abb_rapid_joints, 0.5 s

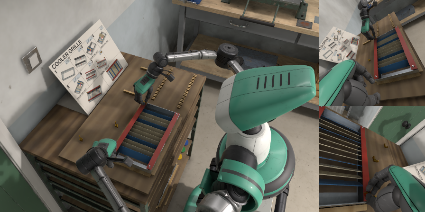R joints 97 55 -80 100 101 -62 -20, 542 -142 78, 0 0 -100, 48 88 0, 2, tips 15 39 122, 23 57 124, 6 57 123, -10 40 65, -21 40 58. L joints 125 73 -94 100 128 -78 -41, 471 257 200, 0 -6 -100, -33 94 -6, 12, tips 15 -28 124, 15 -66 126, 7 -44 74, -10 -40 66, -21 -39 60. Torso joints 202. Base. Camera 121 662 1080, 26 -60 -75, -91 -40 1
T_ROB_R: MoveAbsJ [96.7,55.3,-79.7,99.5,100.9,-62.5,-19.6], vmax, fine, tool0;
T_ROB_R: g_MoveTo 2.5;
T_ROB_R: Set_thumb [15.4,39.5,122.0];
T_ROB_R: Set_index [23.0,56.9,123.7];
T_ROB_R: Set_middle [5.8,56.9,123.5];
T_ROB_R: Set_ring [-9.8,40.3,65.1];
T_ROB_R: Set_little [-21.4,39.5,58.4];
T_ROB_L: MoveAbsJ [125.2,73.4,-94.3,100.1,127.9,-78.0,-40.5], vmax, fine, tool0;
T_ROB_L: g_MoveTo 12.2;
T_ROB_L: Set_thumb [15.1,-27.6,124.2];
T_ROB_L: Set_index [15.0,-66.2,125.5];
T_ROB_L: Set_middle [6.6,-43.6,74.2];
T_ROB_L: Set_ring [-9.9,-40.5,65.6];
T_ROB_L: Set_little [-21.4,-39.3,59.7];
Set_torso [202.2];
Set_base [0.0,0.0,0.0];

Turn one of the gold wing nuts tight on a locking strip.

T_ROB_R: MoveAbsJ [96.4,55.3,-79.8,99.5,100.8,-62.3,-19.9], vmax, fine, tool0;
T_ROB_R: g_MoveTo 15.1;
T_ROB_R: Set_thumb [14.8,30.3,125.1];
T_ROB_R: Set_index [24.0,60.5,125.5];
T_ROB_R: Set_middle [6.3,61.2,125.9];
T_ROB_R: Set_ring [-10.0,40.3,66.1];
T_ROB_R: Set_little [-21.5,38.5,59.7];
T_ROB_L: g_MoveTo 12.3;
T_ROB_L: Set_thumb [15.3,-27.2,124.2];
T_ROB_L: Set_index [14.8,-65.9,125.5];
T_ROB_L: Set_middle [6.6,-43.9,73.8];
T_ROB_L: Set_ring [-9.9,-40.6,65.6];
T_ROB_L: Set_little [-21.2,-39.3,59.8];
